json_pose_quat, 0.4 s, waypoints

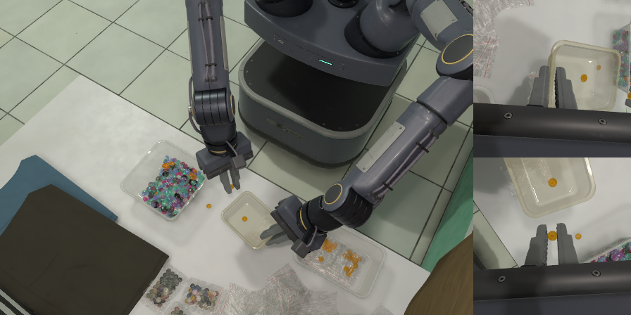R 612 50 118, 15 26 -95, 90 -43 2, 11. L 662 180 90, 32 -50 -80, -17 -86 48, 7. Camera 961 305 968, -42 -29 -86, -55 83 -1
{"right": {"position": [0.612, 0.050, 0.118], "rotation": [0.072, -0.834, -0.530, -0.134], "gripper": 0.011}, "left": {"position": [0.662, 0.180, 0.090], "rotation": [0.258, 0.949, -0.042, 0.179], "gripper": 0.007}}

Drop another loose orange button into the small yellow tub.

{"right": {"position": [0.641, 0.114, 0.117], "rotation": [0.087, -0.807, -0.561, -0.162], "gripper": 0.008}, "left": {"gripper": 0.005}}
